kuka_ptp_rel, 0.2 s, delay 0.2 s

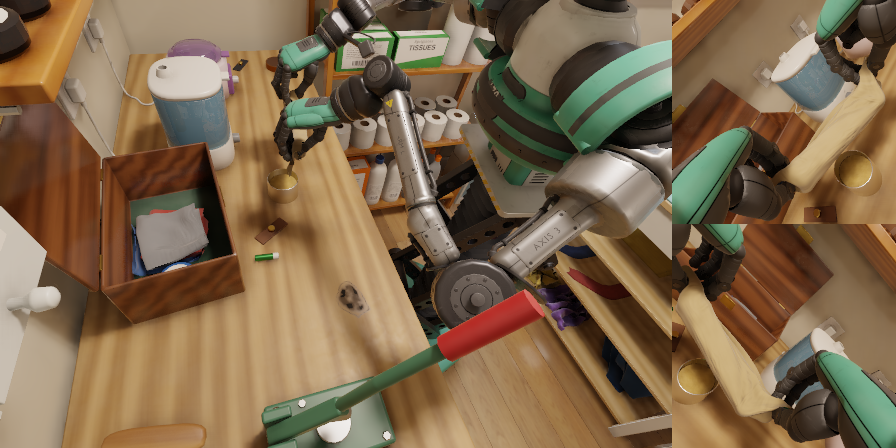R joints 61 67 -62 129 44 -62 43, 474 -163 190, 21 -2 -98, 91 37 19, 0, tips 15 41 124, 24 55 125, 6 56 124, -11 42 56, -22 41 51. L joints 52 31 -57 125 23 -89 48, 458 19 192, 21 2 -98, -93 32 -19, 0, tips 16 -43 122, 21 -57 125, 4 -56 124, -13 -53 122, -27 -55 109. Torso joints 323. Base. Camera 456 536 614, -11 -62 -78, -99 6 10

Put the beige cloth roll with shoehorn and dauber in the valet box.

R: PTP_REL {A1 -0.06, A2 -0.01, A3 -0.03, A4 -0.54, A5 0.25, A6 0.42, A7 -0.36}
L: PTP_REL {A1 0.17, A2 -0.39, A3 -0.14, A4 -0.66, A5 0.00, A6 0.12, A7 -0.15}
L: GRIP(0.1)
SET_base({forward 9.8, left -12.1, turn_left 3.35})
